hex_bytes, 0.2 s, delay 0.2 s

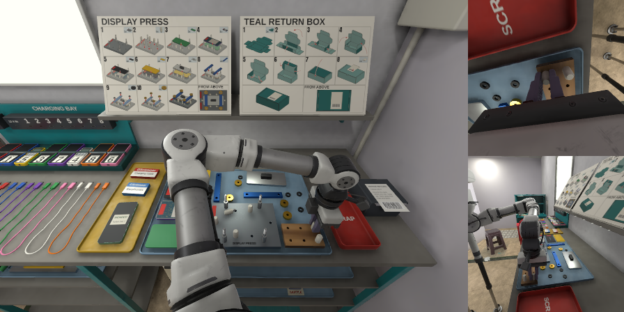R 251 529 326, -1 100 -1, -1 -1 -100, 15. Base. Head 0 38. Camera 563, 0 62 79, 100 0 0

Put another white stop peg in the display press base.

7CA80863B800800800F09800800800800800
